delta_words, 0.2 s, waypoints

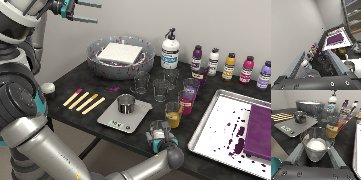R 105 748 812, -11 41 90, 99 0 11, 68. L -151 386 1144, 99 14 -5, -10 40 -91, 80. Camera 783, 1 56 83, 100 -2 0

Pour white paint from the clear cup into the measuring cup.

R right 0 close 3
